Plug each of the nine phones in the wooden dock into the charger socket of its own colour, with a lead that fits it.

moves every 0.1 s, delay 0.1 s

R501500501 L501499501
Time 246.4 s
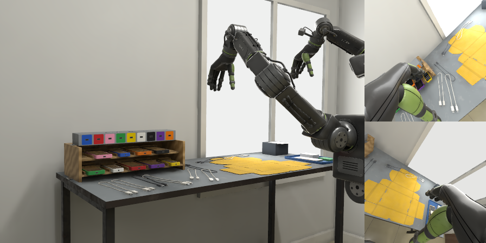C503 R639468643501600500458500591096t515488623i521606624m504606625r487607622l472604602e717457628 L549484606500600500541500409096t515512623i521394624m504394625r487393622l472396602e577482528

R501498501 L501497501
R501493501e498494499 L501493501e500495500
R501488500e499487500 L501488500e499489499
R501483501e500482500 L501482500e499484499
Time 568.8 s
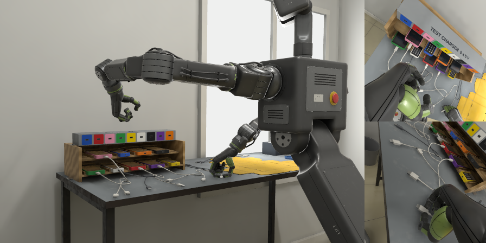C503 R547579614499600495401500511000t518535605i519559607m506543571r490540563l479539557e625504664 L460511590577541548558423473012t517472606i517434607m506457574r490460566l478461560e488476502

R501489500t500509495m500500497r500500497l500500498
R501486500m500500497r500500497l500500498
R501484500
R501484500m500500497r500501497l500501498
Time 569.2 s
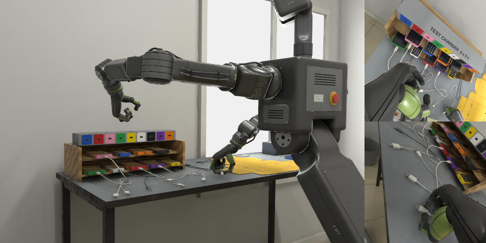C503 R547575614500600495401500511001t518535606i519558607m507543567r490540560l479540554e625502664 L460511590577541548558423472012t517472606i517434607m506457574r490460566l478461560e488476502

R501489500
hold
Rm500501498r500501499l500501498
hold
R501499500500501500500t502511495i502488494r499501499
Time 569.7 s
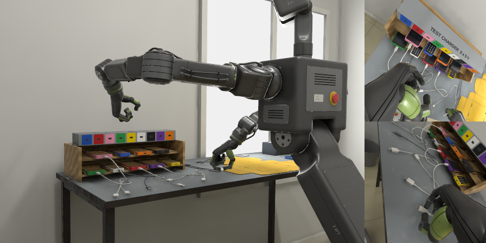C503 R547571614500600495401500511001t517535605i519558607m507544564r490541557l478541552e625499665 L460511590577541548558423473012t517472606i517434607m506457574r490460566l478461560e488476502

R502495501499505501500t502514493i502486492m500501499r499501499
R504490502498510502500t502515492r500502499
R505487503498515502500t502516491i500485490
R505484503498518501500r500501500
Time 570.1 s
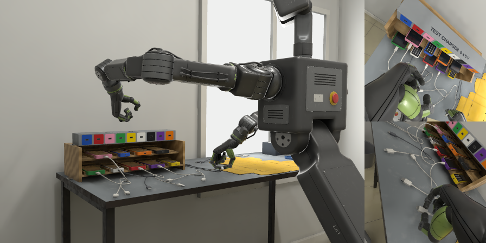C503 R547569615498600494402499519001t517536606i521558608m507545563r490542556l478542551e627500665 L460511590577541548558423473012t517472606i517434607m506457574r490460566l478461560e488476502

R505480504498522502500
R506477505497526502500
R507475506496529502500
R508474506497530502500
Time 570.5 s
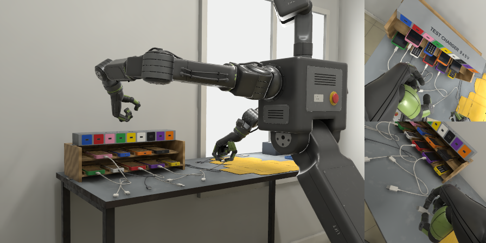C503 R550560617492599491417498555001t517536606i520558608m507545563r490543556l478542551e626502665 L460511590577541548558423472012t517472606i517434607m506457574r490460566l478461560e488476502

R508475506497529502500
R508475506496529502500e484491495
R510477508497530503500e482478497
R512480510498530503500e482467498
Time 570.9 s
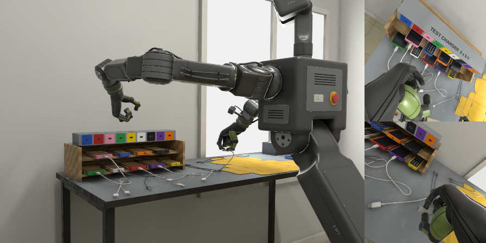C503 R553549620484598490449500586001t517536606i520558608m507545563r490543556l478542551e621497663 L460511590577541548558423473012t517472606i517434607m506457574r490460566l478461560e488476502

R515486513499529504500e486466498
R518493516500529504500e490470498
R519497517500530504500t504516492e490473497
R519498518500530504500e492475495
